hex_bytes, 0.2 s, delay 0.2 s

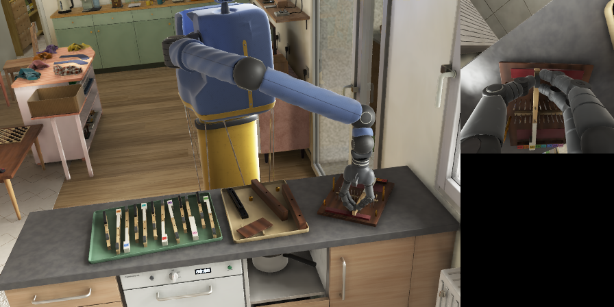R 394 1063 1579, -5 100 3, -87 -6 49, 4, tips 0 -14 176, 15 13 177, -15 13 178. Base. Camera 1131, -4 45 89, 100 8 0

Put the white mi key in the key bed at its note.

800800800800800800ED88007DC80080082E7FF800831801800800800
